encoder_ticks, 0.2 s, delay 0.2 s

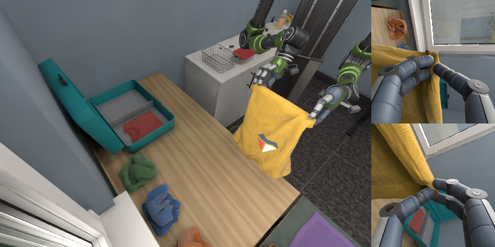R joints -40 -19 142 -26 -94 66, 439 -143 466, 88 -40 -26, 9 -38 92, 0, tips 0 -5 141, 12 8 144, -12 6 144. L joints -12 -20 121 128 -24 47, 533 61 467, 88 -40 -26, 16 -27 95, 0, tips 0 8 142, 12 -8 144, -12 -9 144. Torso joints 835. Base. Camera 1120 -137 942, -58 -27 -77, -46 89 3
1592,1834,3669,1748,974,2795,0,0,-5,141,12,8,144,-12,6,144,1917,1819,3421,3506,1781,2584,0,0,8,142,12,-8,144,-12,-9,144,835,0,0,2048

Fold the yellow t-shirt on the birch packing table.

1599,1833,3669,1752,977,2791,0,0,18,126,12,-12,134,-12,-11,134,1916,1822,3418,3506,1782,2582,0,0,-17,126,12,12,133,-12,11,134,835,-84,42,2048
